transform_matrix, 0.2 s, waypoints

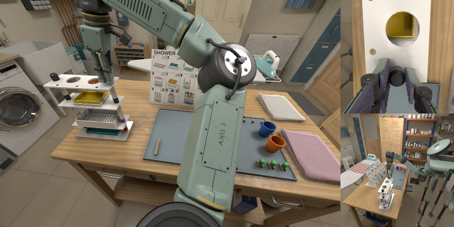R 617 276 287, 0 15 -99, 100 3 0, 20. Base. Head 8 42. Camera 238 12 493, 73 10 -67, 14 -99 0
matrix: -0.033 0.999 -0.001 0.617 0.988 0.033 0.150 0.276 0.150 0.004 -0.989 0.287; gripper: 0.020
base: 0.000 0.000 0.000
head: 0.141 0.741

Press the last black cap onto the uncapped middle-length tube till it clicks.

matrix: -0.033 0.999 -0.002 0.617 0.988 0.033 0.149 0.277 0.149 0.003 -0.989 0.278; gripper: 0.011
head: 0.142 0.741
